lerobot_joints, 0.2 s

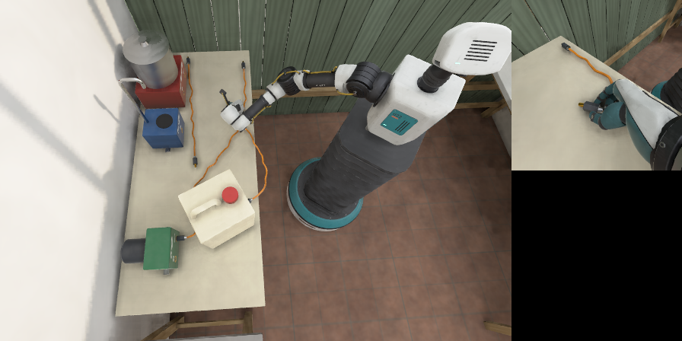R joints -10 56 67 31 -99 -157, 123 -732 837, -11 -66 -75, -91 37 -20, 3, tips 16 39 124, 16 70 125, 6 43 74, -10 40 65, -21 39 59. Torso joints 396. Base. Camera 755 -182 2021, -31 -18 -93, -54 84 2
{"j1.pos": -10.4, "j2.pos": 55.7, "j3.pos": 66.8, "j4.pos": 31.1, "j5.pos": -99.2, "j6.pos": -156.6, "grip.pos": 3, "thumb_x.pos": 15.8, "thumb_y.pos": 38.9, "thumb_z.pos": 123.8, "index_x.pos": 16.4, "index_y.pos": 69.7, "index_z.pos": 124.9, "middle_x.pos": 6.0, "middle_y.pos": 43.4, "middle_z.pos": 73.6, "ring_x.pos": -9.6, "ring_y.pos": 40.3, "ring_z.pos": 65.2, "little_x.pos": -21.5, "little_y.pos": 39.1, "little_z.pos": 58.9, "t1.pos": 396.1, "forward.pos": 0.0, "left.pos": 0.0, "turn_left.pos": 0.0}

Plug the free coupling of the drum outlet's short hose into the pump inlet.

{"j1.pos": -10.3, "j2.pos": 55.5, "j3.pos": 66.5, "j4.pos": 31.1, "j5.pos": -98.5, "j6.pos": -156.6, "grip.pos": 0, "thumb_x.pos": 18.7, "thumb_y.pos": 64.8, "thumb_z.pos": 110.9, "index_x.pos": 19.3, "index_y.pos": 41.0, "index_z.pos": 114.0, "middle_x.pos": 6.0, "middle_y.pos": 43.4, "middle_z.pos": 71.1, "ring_x.pos": -9.7, "ring_y.pos": 40.3, "ring_z.pos": 62.7, "little_x.pos": -20.9, "little_y.pos": 39.1, "little_z.pos": 56.3, "t1.pos": 395.9, "forward.pos": 0.0, "left.pos": -0.1, "turn_left.pos": 0.0}
